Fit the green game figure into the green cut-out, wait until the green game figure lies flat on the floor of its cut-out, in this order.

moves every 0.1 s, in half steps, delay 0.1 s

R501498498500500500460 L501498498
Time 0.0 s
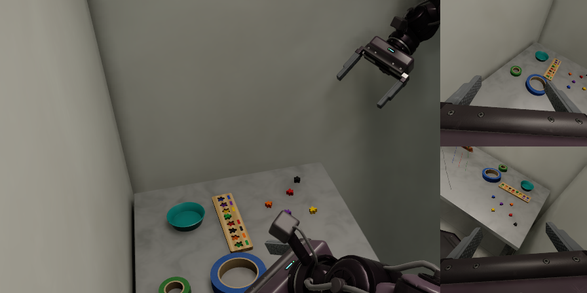C532 R566635523427555459436468570110e614523538 L494626378439548563570494571110e604616315

R495498483494502493460
R485498456482504482460
R475496436473506471460 L503500497
R470496427468506463460
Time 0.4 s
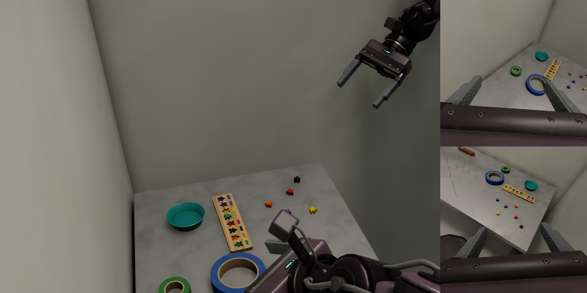C532 R564635517431557455435481574085e614521537 L494626378439548563570494571110e604616315

R470496427467508460466
R472496433467508458500
R472496441466510456500
R472496446468510455500
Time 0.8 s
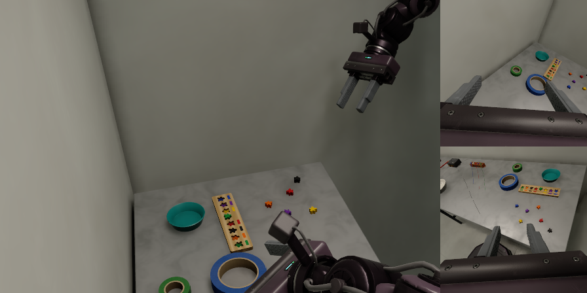C532 R556635501447563443440521578044e612516534 L494626377439548563570494571110e604616315

R473494450470510455500
R472494454471510452500
R474494462475508457500
R479496473482506468500
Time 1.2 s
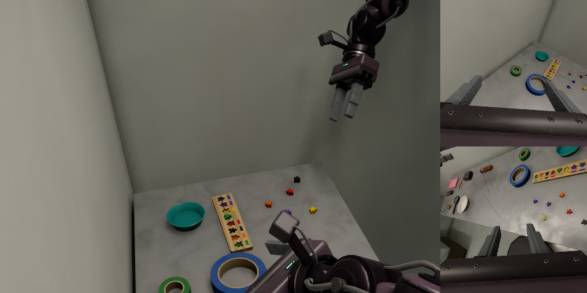C532 R549634491465564431460557572044e611519536 L494626378439548563570494571110e604616315

R489496484490504480500
R498496494495502491500
R503498497
hold
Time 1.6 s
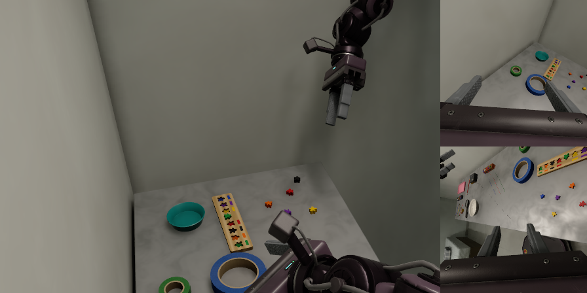C532 R547634488472563427470566569044e610522538 L494626378439548563570494571110e604616315

hold
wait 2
R503498497
R505498496
hold
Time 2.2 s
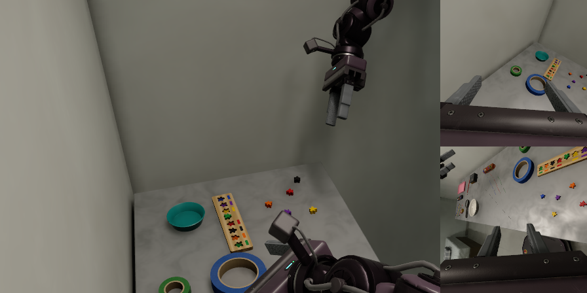C532 R547634488472563427470566569044e610523538 L494626378439548563570494571110e604616315

hold
R498500499502502499500
R476514497503516497500
R453528495505530494500
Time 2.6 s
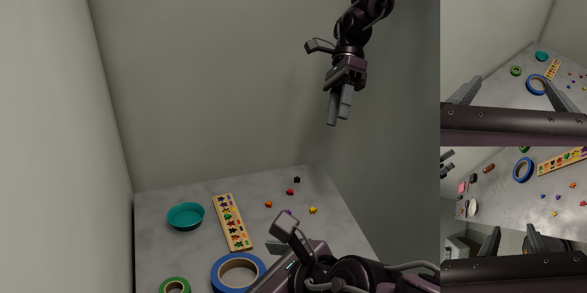C532 R547634488471563428471566569044e610522538 L494626378439548563570494571110e604616315

R436536494506540492500
R427542494507546490500
R427544492507546490500
R429544494505546488500
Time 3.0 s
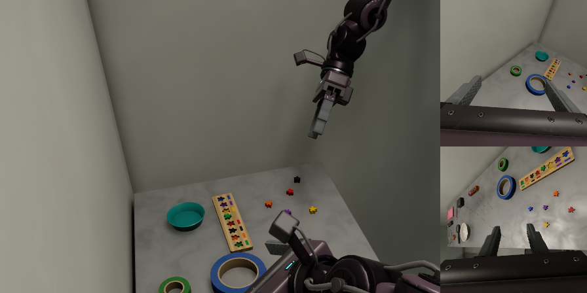C532 R533642487457568441496564577044e610534542 L494626378439548563570494571110e604616315

R430542496504546486500
R432542495506546486500
R434542496508546483500
R437540498508544483500
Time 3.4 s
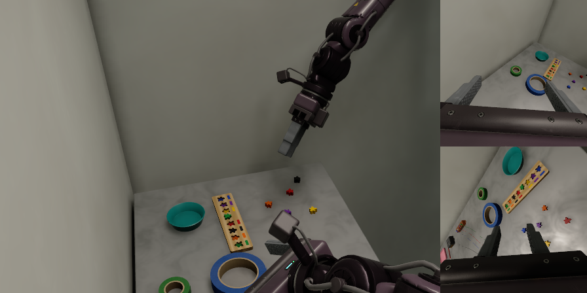C532 R517652486447575461529560574044e610559544 L494626378439548563570494571110e604616315

R439540497509544483500
R441540497513544480500
R441540497515542479500
R442540494517538478500
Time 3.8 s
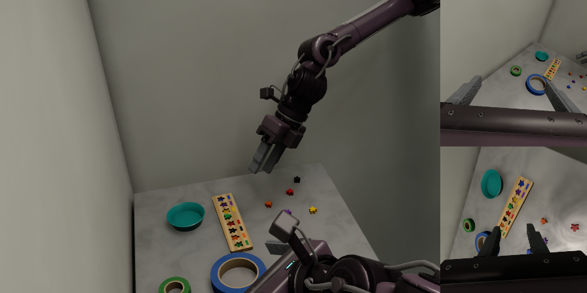C532 R503662486449584484561549562044e602586536 L494626378439548563570494571110e604616315

R443540490511534480500
R446538485503530480500
R464530485495526474500
R482518489490524467500
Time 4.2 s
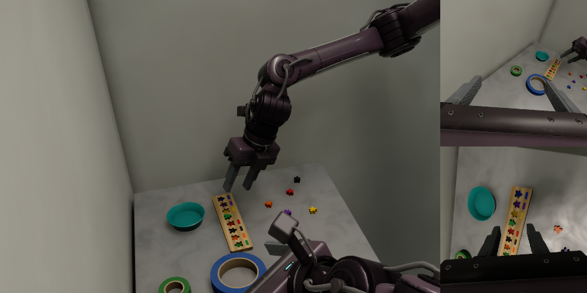C532 R489671484462592502582533546044e583601520 L494626377439548563570494571110e605616315

R493512492491522463500
R500508492493520462500
R502504493497518468500
R503502495501514475500
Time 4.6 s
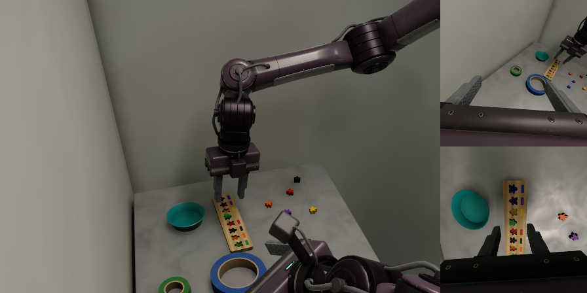C532 R486675482488599500595512529044e566601505 L494626377439548563570494571110e605616315

R503500497500508485500
R504498501501502496500
R505498503
hold
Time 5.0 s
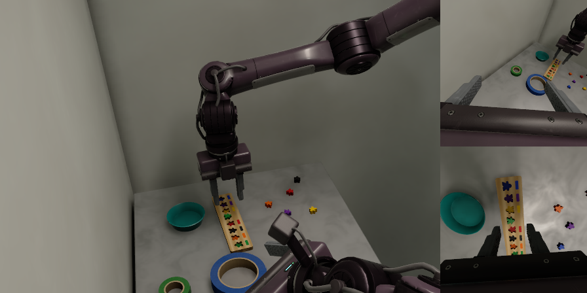C532 R486675481500600500597500522044e558596498 L494626377439548563570494571110e605616315

hold
hold
hold
R502498501
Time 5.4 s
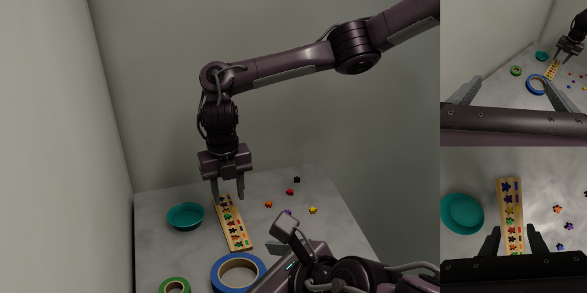C532 R486675481500600500597500522044e558596498 L494626377439548563570494571110e605616315

hold
hold
hold
R499516498500500500490
R494534495500500500484
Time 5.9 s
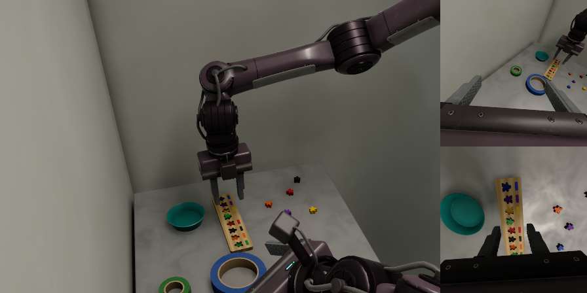C532 R486676481500600500597500522044e558596498 L494626377439548563570494571110e605616315

R496538493
R496534495501500502483
R501526498
R504516499
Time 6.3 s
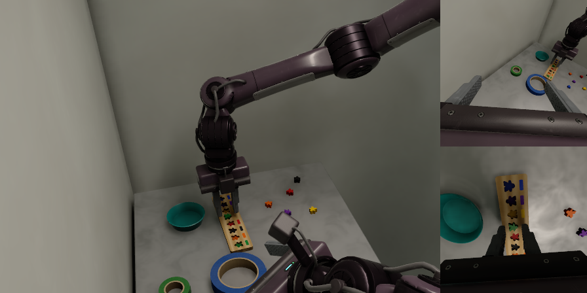C532 R485685480500600501597500522027e557597494 L494626377439548563570494571110e605616315

R504508501
R504504501
R502502501
hold
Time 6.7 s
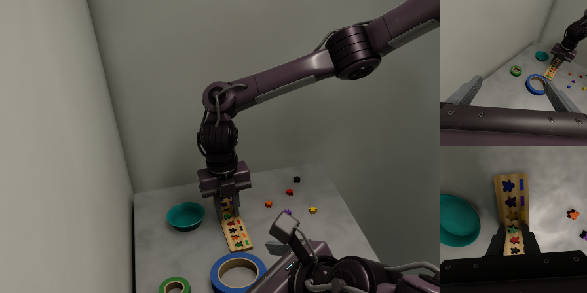C532 R485687480500600501597500522027e557598494 L494626377439548563570494571110e605616315

hold
R504496499498500501473
hold
R504498501500500500500
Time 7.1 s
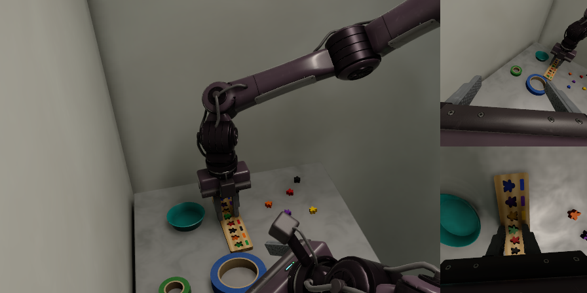C532 R485687480500600500597500522027e557598494 L494626377439548563570494571110e605616315

hold
R502498499
hold
hold
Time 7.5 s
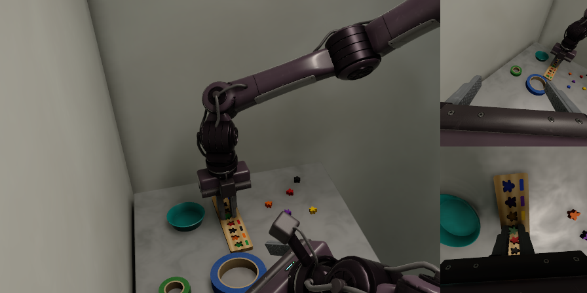C532 R485687480500600500597500522015e557597494 L494626377439548563570494571110e605616315

hold
R504492499
R502484501
R502480501
R504476499500504500500
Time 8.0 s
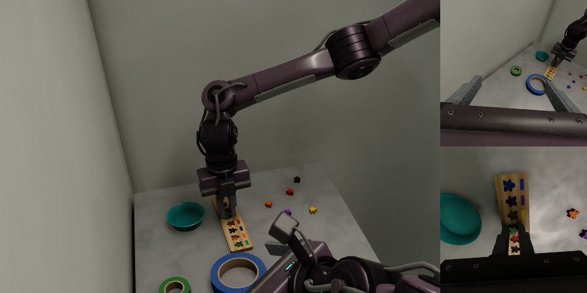C532 R485685480500600500597500522015e557597494 L494626377439548563570494571110e605616315

R505474496500518500500
R507476494500536500500
R506482486500554500500
R508486479500566500500
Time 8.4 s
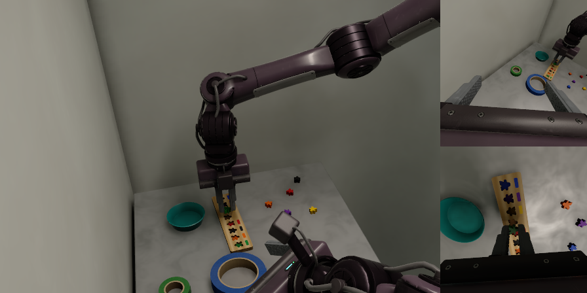C532 R485680479500600500600500508015e558598495 L494626377439548563570494571110e605616315

R509488474500576500500
R510490470500586500500
R511494468499594498500
R511494466500598500500
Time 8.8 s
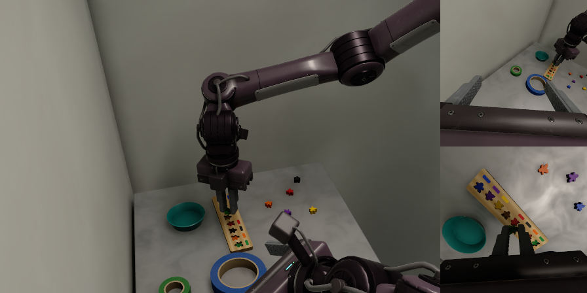C532 R486678474500600500588500452015e559601492 L494626377439548563570494571110e605616315

R513496465500602500500
R513496465500606500500e513528461
R510498464500608500500e524538447
R510500464500608500500e541548434
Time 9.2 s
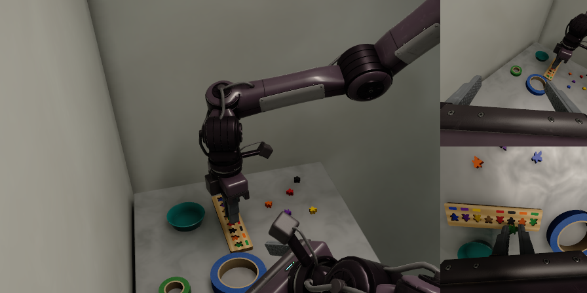C532 R488677466500600500528500404015e562607485 L494626377439548563570494571110e605616315

R512500469500604500500e545544441
R512502476500602500500
R507502481501596502500
R506504486501588502500
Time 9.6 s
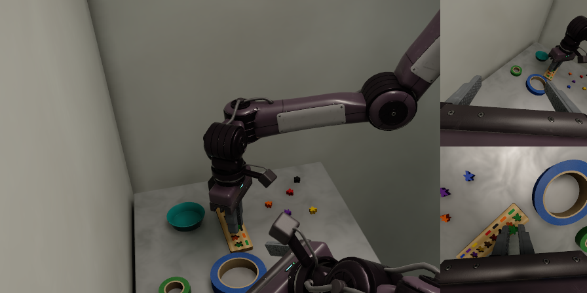C532 R490678459501600499449500414015e571616472 L494626377439548563570494571110e605616315

R504506493501578502500
R503506497500570500500
R502504499500558500500
R502506501501544502500
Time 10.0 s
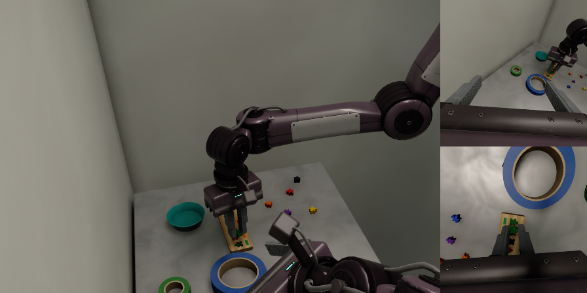C532 R490679456501600500408500460015e576619469 L494626377439548563570494571110e605616315

R502508501501524502500
R501510502
R501510502
R502506501
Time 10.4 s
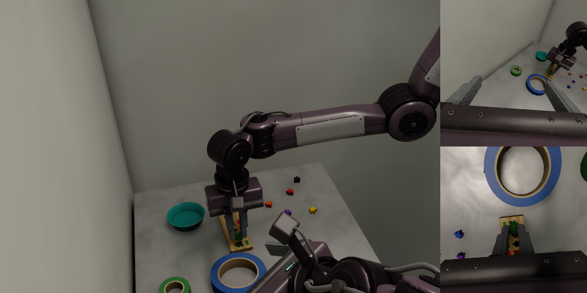C532 R490681456500600500402500480015e577620469 L494626377439548563570494571110e605616315

R502502501
hold
hold
R502504499
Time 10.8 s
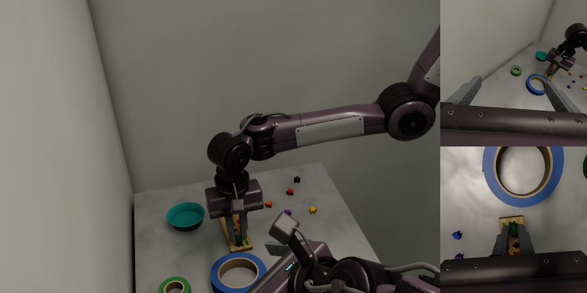C532 R490683456500600500402500480015e577620470 L494626377439548563570494571110e605616315

R502508499
R502510501
R502508501
R502508501
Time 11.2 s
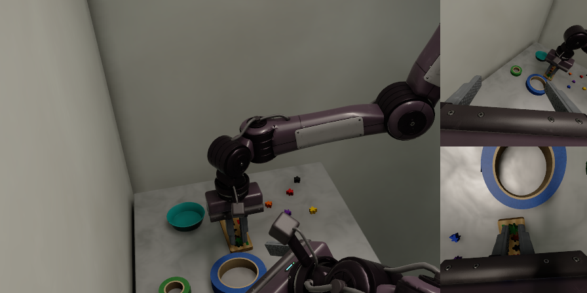C532 R490685456500600500402500480015e577620470 L494626377439548563570494571110e605616315

R502508501
R503506503
R502506501
R502504501
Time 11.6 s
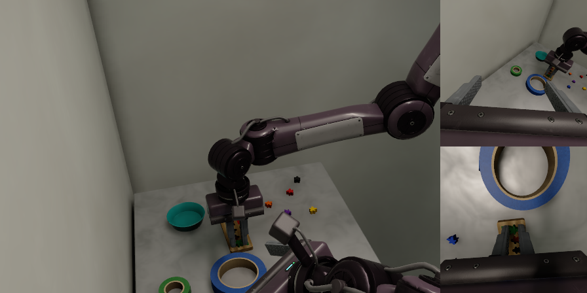C532 R490686456500600500402500480015e577620471 L494626377439548563570494571110e605616315

hold
hold
R502500501500500500514
hold
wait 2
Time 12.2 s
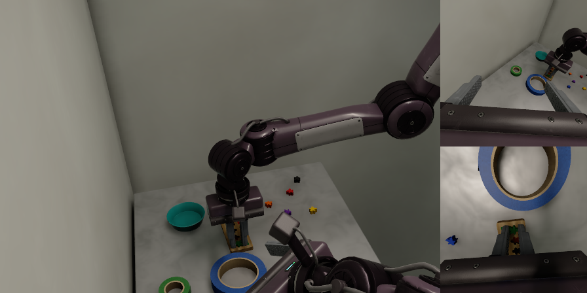C532 R490687456500600500402500480017e577620471 L494626377439548563570494571110e605616315

hold
hold
R502490501
R502478501
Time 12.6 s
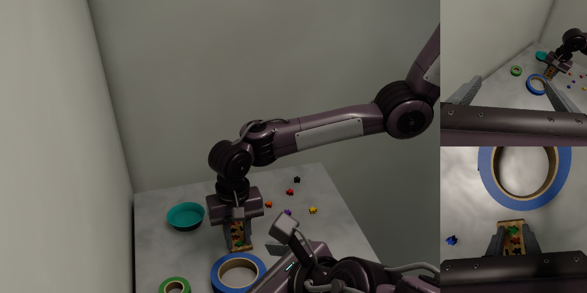C532 R490687456500600500402500480029e577620471 L494626377439548563570494571110e605616315

R502460499498500509510
R500442500498500521500
R504430501497500532521
R509424504496500537500e556522515
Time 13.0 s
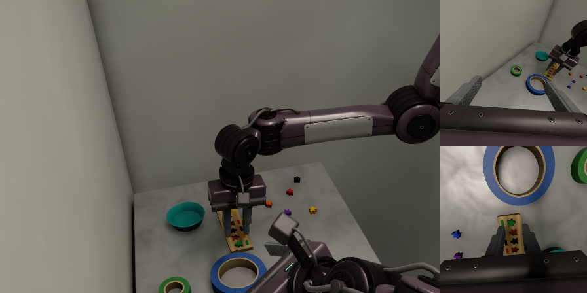C532 R490677456489599499403489480029e582622470 L494626377439548563570494571110e605616315

R512428505496500537500
R512440505496500535500
R509460502495500526500
R504482501498500513500
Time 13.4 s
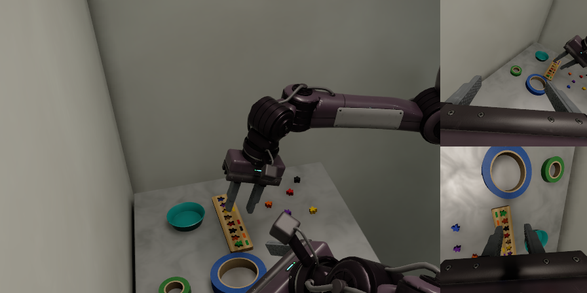C532 R492662457462593496409462481043e596627474 L494626377439548563570494571110e605616315

hold
hold
hold
hold
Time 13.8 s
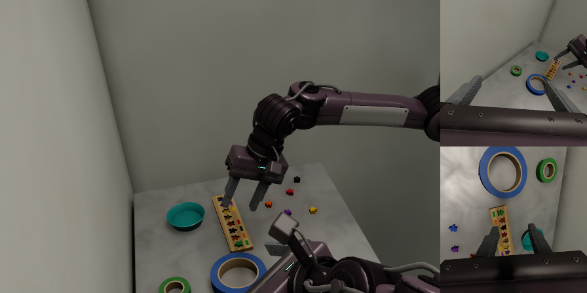C532 R492661456459591496411459481050e599627477 L494626377439548563570494571110e604616315

hold
hold
hold
hold
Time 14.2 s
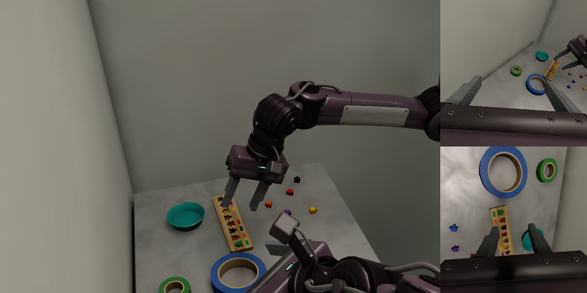C532 R492661457459591496411459481050e599627477 L494626377439548563570494571110e605616315

hold
hold
hold
hold
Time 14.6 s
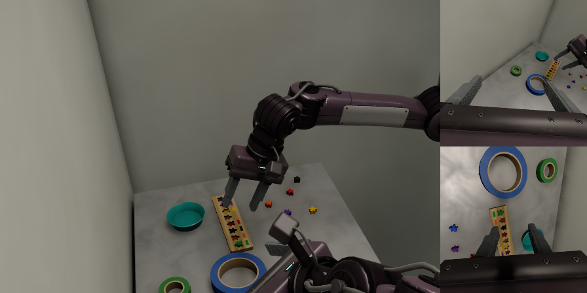C532 R492661457460591496411459481050e599627477 L494626377439548563570494571110e605616315

hold
hold
hold
hold
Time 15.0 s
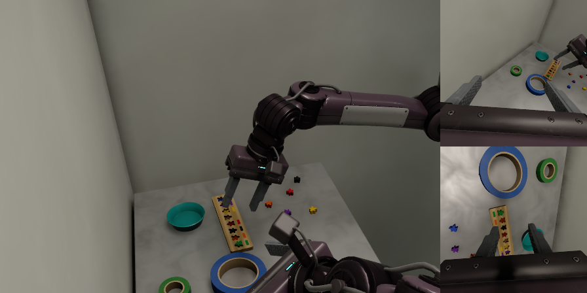C532 R492661456460591496411459481050e599627477 L494626377439548563570494571110e605616315

hold
hold
hold
hold
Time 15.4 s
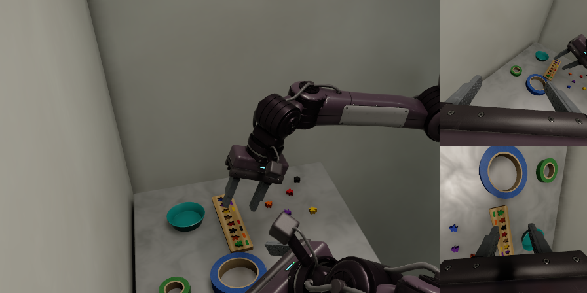C532 R492661456460591496411459481050e599627477 L494626377439548563570494571110e605616315

hold
hold
hold
hold
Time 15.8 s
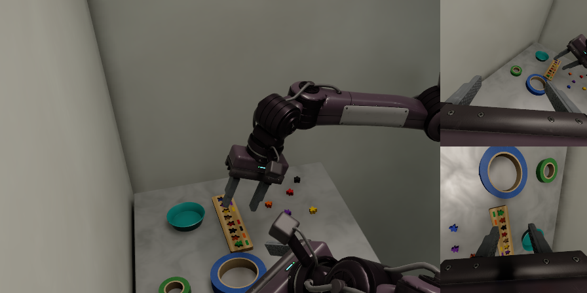C532 R492661457460591496411459481050e599627477 L494626377439548563570494571110e605616315

done
